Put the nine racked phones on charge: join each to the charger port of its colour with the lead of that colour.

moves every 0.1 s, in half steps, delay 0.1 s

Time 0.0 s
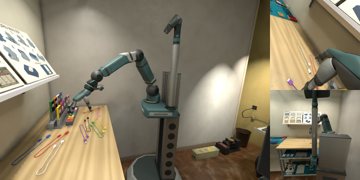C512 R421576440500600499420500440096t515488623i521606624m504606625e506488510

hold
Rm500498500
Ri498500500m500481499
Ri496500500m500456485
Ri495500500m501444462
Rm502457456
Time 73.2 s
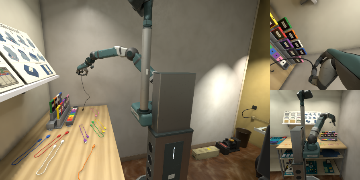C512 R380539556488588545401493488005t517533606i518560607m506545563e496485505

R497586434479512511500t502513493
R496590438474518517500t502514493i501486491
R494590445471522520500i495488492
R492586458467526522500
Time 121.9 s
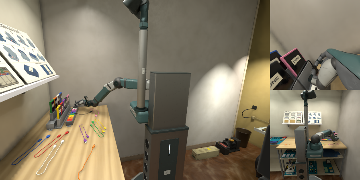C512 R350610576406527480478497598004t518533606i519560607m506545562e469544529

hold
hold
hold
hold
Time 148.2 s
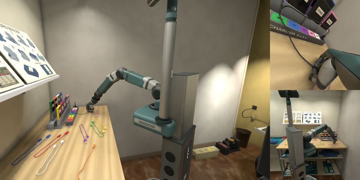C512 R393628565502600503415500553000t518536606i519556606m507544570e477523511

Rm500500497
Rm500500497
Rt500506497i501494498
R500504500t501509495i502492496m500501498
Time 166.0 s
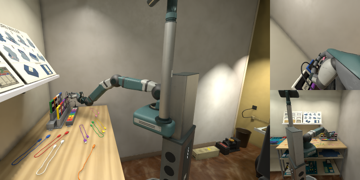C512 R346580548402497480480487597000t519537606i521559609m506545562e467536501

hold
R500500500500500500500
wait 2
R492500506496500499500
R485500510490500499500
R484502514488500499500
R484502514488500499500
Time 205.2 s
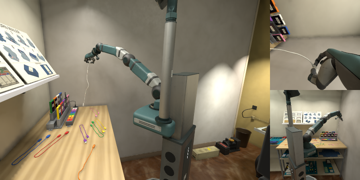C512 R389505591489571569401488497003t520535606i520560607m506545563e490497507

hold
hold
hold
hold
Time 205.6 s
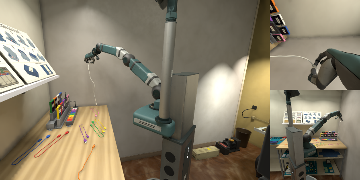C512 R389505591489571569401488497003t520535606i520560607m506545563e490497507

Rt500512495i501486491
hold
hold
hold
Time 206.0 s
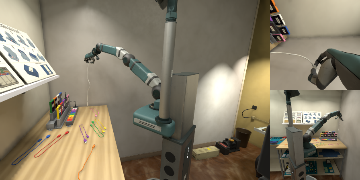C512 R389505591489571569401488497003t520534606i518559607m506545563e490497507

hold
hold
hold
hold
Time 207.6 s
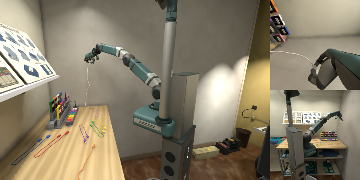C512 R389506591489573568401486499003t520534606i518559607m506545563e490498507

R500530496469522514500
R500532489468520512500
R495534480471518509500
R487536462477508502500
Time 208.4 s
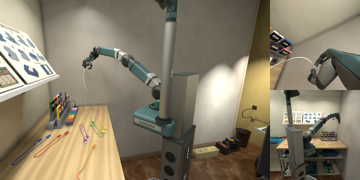C512 R386522578494592539404484523003t520534606i518559607m506545563e487498505

R478564418487496495500
R481572423486502504500t499512494
R483580429487506510500
R485584432485510516500
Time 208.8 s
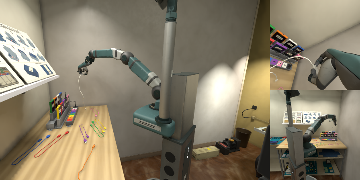C512 R380538559496596528403489522003t519534606i518559607m506545563e489491496

R489588437484514518500
R491590442482516523500
R493590451480520529500
R495584460478522530500
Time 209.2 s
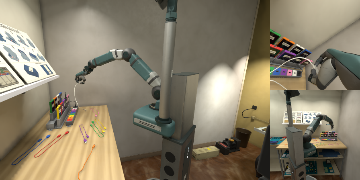C512 R378554547485597519407480532003t519534606i518559607m506545563e490488492

R498572472477522528500
R501556482482518523500
R500540489487512519500
R499530494490510516500
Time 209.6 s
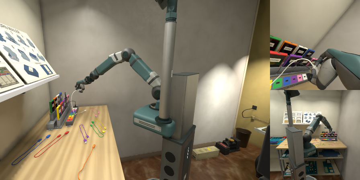C512 R377571540466594507420467550003t519534606i518559607m506545563e489489491

R498528496489510514500
R497534499486512517500
R496542502484514523500
R491550509478518530500
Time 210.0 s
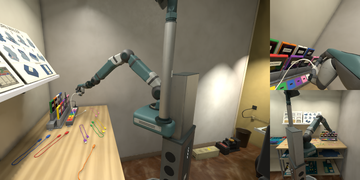C512 R376577539457590503428464559003t519534606i518559607m506545563e487491492

R484554518473522537500
R475552531470524540500
R467548543468522541500
R461542555469522543500
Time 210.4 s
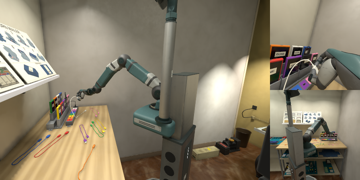C512 R372587542436576495448461576003t519534606i518559607m506545563e481501497

R458538563469520543500
R458536567469518543500
R458534567471516542500
R464532560473512538500
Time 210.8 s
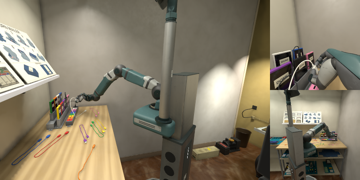C512 R362595555414551491471469591003t519534606i518559607m506545563e473520504

R469534553478508534500
R478540539487506524500
R484548523492502512500
R489546509496500506500
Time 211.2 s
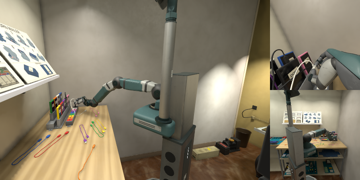C512 R354603565404527490484479597003t519534606i518559607m506545563e470548508

R495536502t500514492i502487493
R498520501
hold
hold
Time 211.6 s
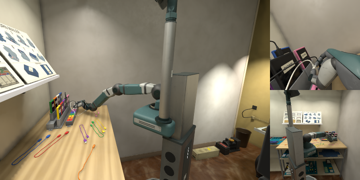C512 R352610566404525490485480597003t519535606i518560608m506545563e470555508

hold
hold
hold
hold
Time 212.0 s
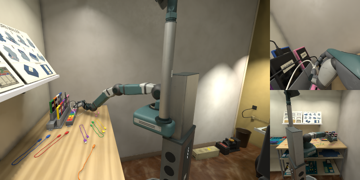C512 R352610566404525490485480597003t518535606i518560608m506545563e470555508

hold
hold
hold
hold
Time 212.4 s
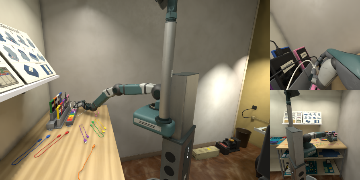C512 R352610566404525490485480597002t518535606i518560608m506545563e470555508

hold
hold
hold
hold
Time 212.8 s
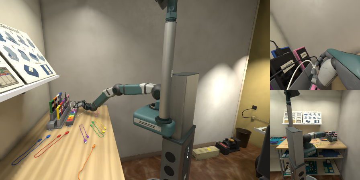C512 R352610566404525490485480597002t518535606i518560608m506545563e470555508

hold
hold
hold
hold
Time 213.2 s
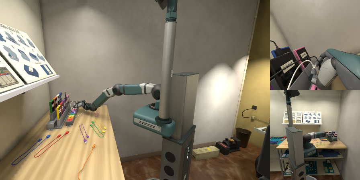C512 R352610566404525490485480597002t518535606i518560608m506545563e470555508

hold
hold
hold
hold
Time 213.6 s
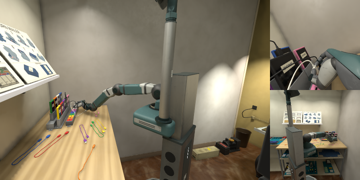C512 R352610566404525490485480597002t518535606i518560608m506545563e470555508

hold
hold
hold
hold
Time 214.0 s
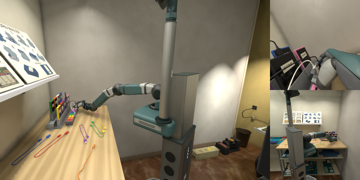C512 R352610566404525490485480597002t518535606i518560608m506545563e470555508

hold
hold
Rt502513494
hold
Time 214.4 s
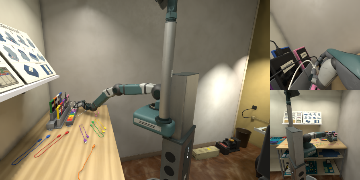C512 R352610566404525490485480597002t518535606i518560608m506545563e470555508

hold
hold
hold
hold
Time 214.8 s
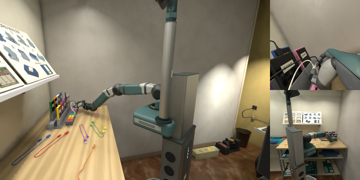C512 R352610566404525490485480597003t519535606i518560608m506545563e470555508

hold
R499504503498500505500t501516492i503484491
R500508504493502510500t502519489i504481488
R500512504i504481487
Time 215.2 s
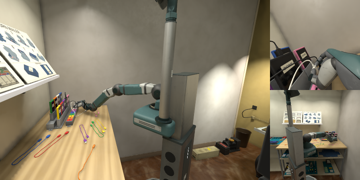C512 R352610566403523490485480597002t519535606i518560608m506545563e470556508

R501512502499500503500t502520489i504480487
R500514500
R500514500
R499516498
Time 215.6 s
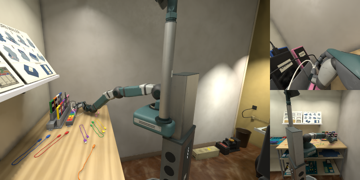C512 R352612566403520490486482597002t519535606i518560608m506545563e471562507

R499518498
R501518497
R502516499
R500514500
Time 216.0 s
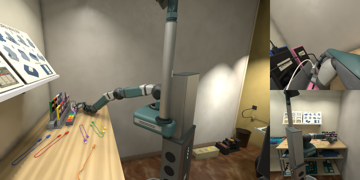C512 R352613566402520490486481597002t520536606i518560608m506545563e471563507

R498514501
R496514500
R494514496
hold
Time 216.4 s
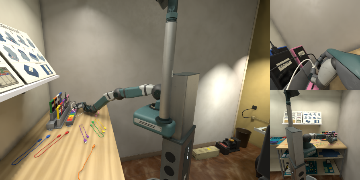C512 R352613567402520490486481597002t521535606i518559608m506545563e471564507

R497514497
hold
hold
R498512496
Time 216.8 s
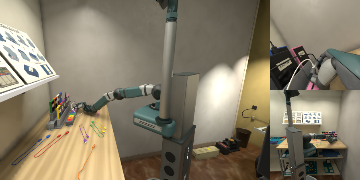C512 R352613567402520490486481597002t521535605i518560608m506545563e471564507

hold
hold
R497516497t500520489i505479485
R497520497t500521488i505478484
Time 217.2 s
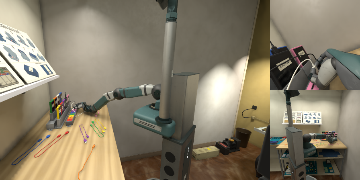C512 R352613566402520490486481597002t521536605i518560608m506545563e471563507

R496524495
R496526495
R496528495
R496526495
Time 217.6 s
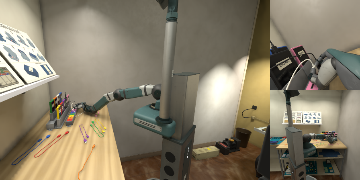C512 R352614566402520490486481597002t521536605i518560608m506545563e472565507

hold
Rt500522486i504479485
hold
hold
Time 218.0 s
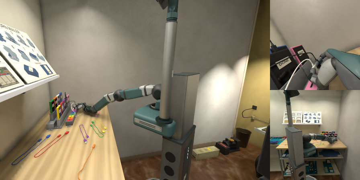C512 R352615566402519490486481597002t521536605i519559608m506545563e472567507

R497514497
R498504496
R499498498
R497494499t499517490i503483489
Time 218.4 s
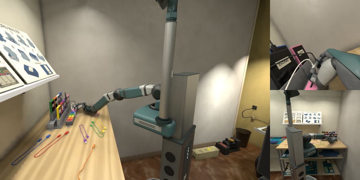C512 R352614566403520490486482597002t521535606i519560608m506545563e471563507

R497494499t500506497i501494497
Rt501499500i500501500
R499496498t501497500i500503500
R499496498t501497501i500504500
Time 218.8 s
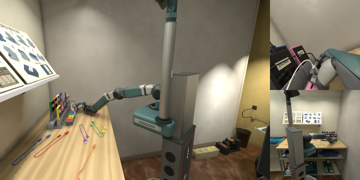C512 R352614567403520490486482597004t521533606i519560608m506545563e471563508

hold
Ri500502500
Rt500499499
R503500501t498496499i499505500m500499504
R519490502500502500500t497495500m500499506
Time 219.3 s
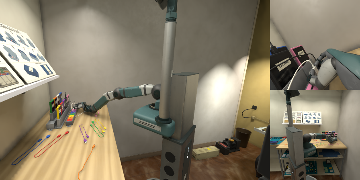C512 R352614567403520490486482597009t521530606i518564608m506545563e471562508

R539480504500504500500t497496500m500500506
R556474503502504495500m500500506
R564474500505504487500t498501500i499499500m500500506
R565478493512502473500t499504499i500496498m500499504
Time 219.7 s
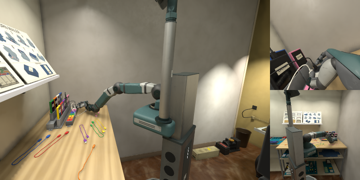C512 R360610567403521492488482598015t518526606i518568608m506544569e471549510

R564482486517498459500t499501500i500499499m500500503
R562486481521494453500t500504499i501496498m500500499
R556490479522492451500t500499501i500501501m500500501
R551492481521488449500t500502499i500497499m500500499
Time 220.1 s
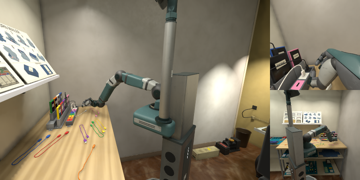C512 R376607565414550496480473594010t517529606i518565607m506544573e476521510

R545492484519486450500t500499501i500501501m500500501
R536492488517484451500t500499500
R526494495517480451500i500501501
R516494502517478451500
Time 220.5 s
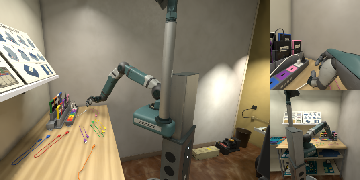C512 R386606562438578497460471587011t517529606i518566607m506543574e481509507

R510494507514476454500
R502494510512474455500
R496494515512472455500
R492496517511470456500
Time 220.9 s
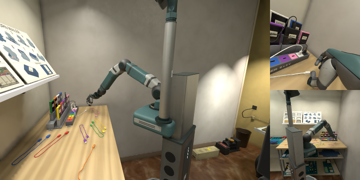C512 R388606564469595498436480574012t517528606i518566608m506543574e482507507

R492498517510470458500
R493498514506472464500
R496498511505478472500
R498498505502486486500
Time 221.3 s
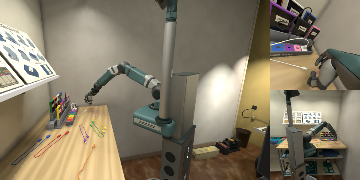C512 R388606567497600501418497558012t517528606i518566608m506543574e480514509

hold
R500500500500500500500
hold
hold
R494520501503494497500
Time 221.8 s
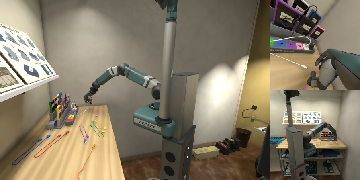C512 R388605568501600501416500555012t517528606i518566608m506543574e479515509

R489540500506486493500
R484550498508482490500
R484550498508480490500
R485548500509482491500
